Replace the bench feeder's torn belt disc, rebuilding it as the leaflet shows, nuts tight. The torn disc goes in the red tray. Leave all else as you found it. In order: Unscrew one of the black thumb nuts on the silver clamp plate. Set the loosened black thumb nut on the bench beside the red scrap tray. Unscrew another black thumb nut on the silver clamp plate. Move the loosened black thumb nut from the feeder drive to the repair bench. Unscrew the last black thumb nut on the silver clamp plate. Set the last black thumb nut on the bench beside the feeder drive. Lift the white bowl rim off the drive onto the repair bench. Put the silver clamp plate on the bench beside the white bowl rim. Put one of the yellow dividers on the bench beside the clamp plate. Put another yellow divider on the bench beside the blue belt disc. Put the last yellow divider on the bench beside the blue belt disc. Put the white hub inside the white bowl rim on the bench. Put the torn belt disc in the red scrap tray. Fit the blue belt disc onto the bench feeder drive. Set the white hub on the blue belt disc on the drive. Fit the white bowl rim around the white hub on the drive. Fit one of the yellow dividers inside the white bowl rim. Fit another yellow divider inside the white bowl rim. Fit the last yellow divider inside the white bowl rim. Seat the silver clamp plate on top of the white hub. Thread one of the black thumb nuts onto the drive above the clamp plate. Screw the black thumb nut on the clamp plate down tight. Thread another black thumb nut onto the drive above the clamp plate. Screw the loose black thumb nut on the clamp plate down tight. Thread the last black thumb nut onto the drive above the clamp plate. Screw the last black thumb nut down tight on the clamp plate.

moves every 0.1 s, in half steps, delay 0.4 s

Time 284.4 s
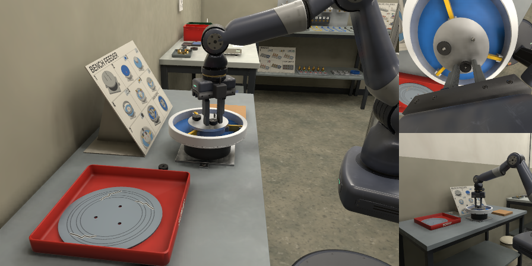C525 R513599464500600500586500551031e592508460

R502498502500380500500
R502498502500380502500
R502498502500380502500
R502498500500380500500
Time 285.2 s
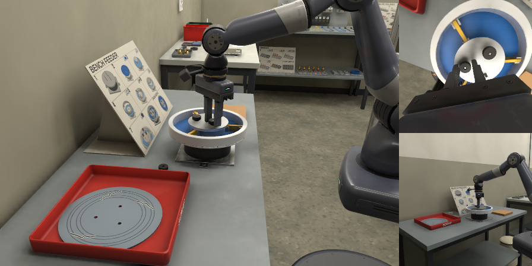C525 R513599464499600500431499573031e592508460

R502498500500380500500
R502500500500380500500
R502500500500380502500
R502498502500388502500
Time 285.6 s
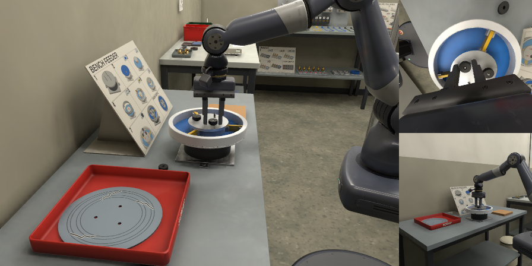C525 R513599464499600500400499491031e593508460

R502498502500430500500
R502498500500476500500
R502498500
hold
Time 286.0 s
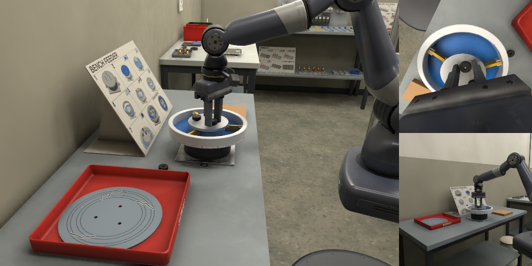C525 R513599464500600500445500417031e592508460

R502498502500508500469
R502498502500550500500
R502500500500596500500
R502500500500616500500
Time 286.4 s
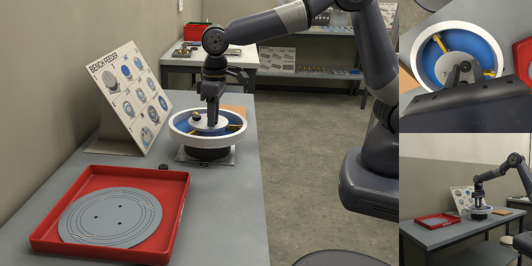C525 R513599464500600500473500404031e592508460

R502500500500620500500
R502498500500620500500
R502498500500620500500
R502498500500620500500
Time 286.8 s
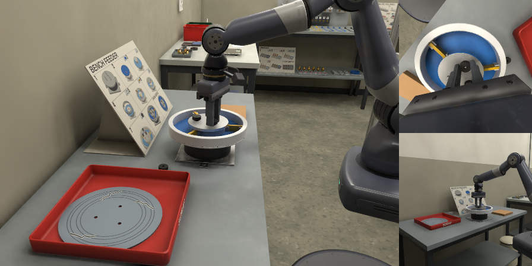C525 R513599464500600500450500413025e592508460

R502498500500620500500
R500498500500622500500
R500498500500620498500
R500498500500620498500
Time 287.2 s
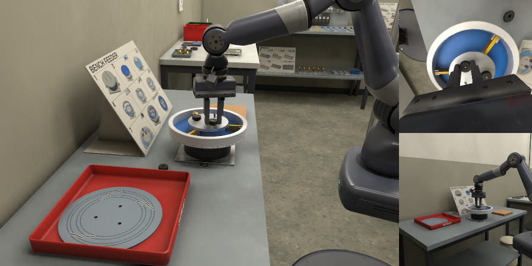C525 R513599464499600500401500485024e593508460

R500498500500620500500
R500498500498620500500
R500498502500620500500
R500498502500622500500
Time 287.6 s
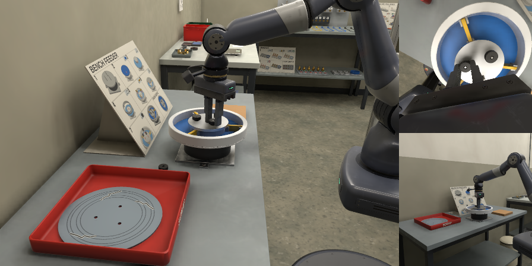C525 R513599464499600501426499568024e592508460

R500498502500622500500
R500498502500620500500
R500498502500620500500
R500498502500620500500
